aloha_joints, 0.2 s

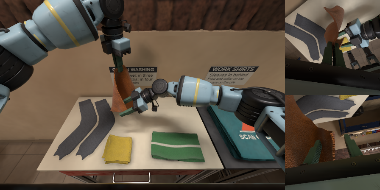R joints 95 21 -96 85 134 -37 -66, 472 97 999, -13 86 -50, -99 -16 -1, 56. L joints 117 17 -80 71 95 -106 -167, 545 97 1174, 1 0 -100, -67 -74 -1, 4. Torso joints 484. Base. Head 0 44. Camera 139 0 1410, 72 0 -69, 0 -100 0
[2.034, 0.297, -1.389, 1.231, 1.663, -1.854, -2.912, 0.04, 1.652, 0.366, -1.673, 1.483, 2.338, -0.639, -1.145, 0.51, 0.484, 0.000, 0.000, 0.000, -0.001, 0.767]

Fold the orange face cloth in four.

[2.034, 0.297, -1.389, 1.231, 1.663, -1.854, -2.914, 0.03, 1.651, 0.366, -1.672, 1.483, 2.338, -0.640, -1.145, 0.15, 0.484, 0.000, 0.000, 0.000, -0.001, 0.767]
